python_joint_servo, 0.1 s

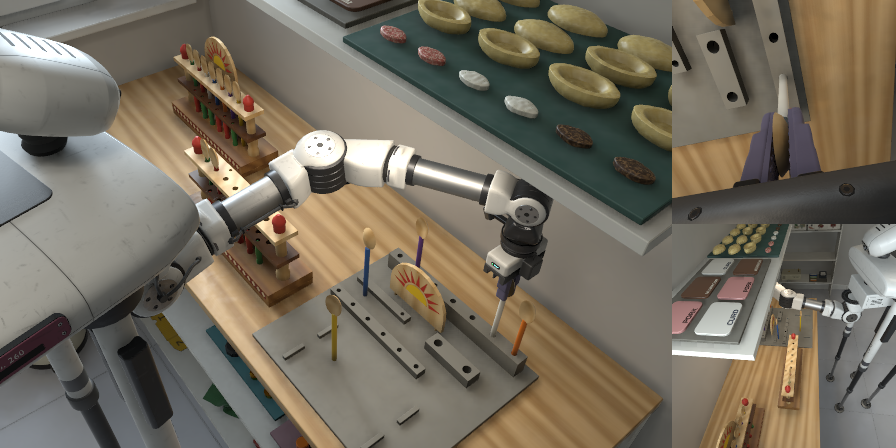R joints 8 101 95 66 77 90 28, 720 -419 191, 0 -1 -100, 98 -20 0, 9. Torso joints 676. Base. Camera -81 -675 1101, 55 47 -69, 65 -76 0
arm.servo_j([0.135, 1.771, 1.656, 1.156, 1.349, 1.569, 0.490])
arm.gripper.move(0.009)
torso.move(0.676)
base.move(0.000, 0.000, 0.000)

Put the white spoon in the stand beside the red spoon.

arm.servo_j([0.142, 1.809, 1.632, 1.132, 1.325, 1.612, 0.501])
arm.gripper.move(0.000)
